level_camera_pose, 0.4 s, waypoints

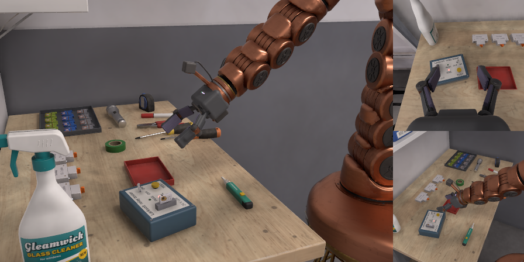R -49 300 771, -73 61 -30, -38 0 92, 80. Camera 472, 0 35 94, 100 -1 0
R488575443427561470462500592080

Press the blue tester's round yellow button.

done
